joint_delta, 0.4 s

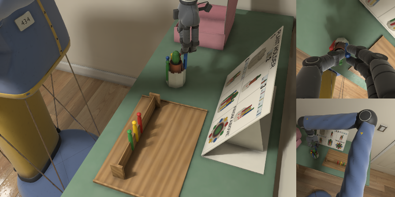R joints 121 7 -113 106 -64 25 -110, 659 128 180, -1 -1 -100, 48 -88 0, 2, tips 0 -13 177, 15 11 178, -15 12 178. Torso joints 613. Camera 790 -773 806, -22 68 -70, 97 26 -5

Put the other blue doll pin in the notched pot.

R494496496499500496500498t500501500i500499499m500499500
